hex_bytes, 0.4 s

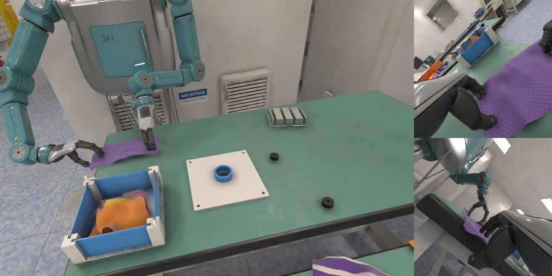R -452 514 643, 70 71 6, 71 -70 6, 54, tips 15 12 124, 21 81 126, 4 81 125. L -251 488 687, -1 100 0, -28 -1 96, 50, tips 15 -14 124, 21 -79 125, 4 -79 125. Base. Camera 503, -5 57 82, 100 8 0

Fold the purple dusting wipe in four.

7F58A57F27738397E66EC8008008008008157FF80180D8008008008008008008007A3800800800800800800800800800800800800
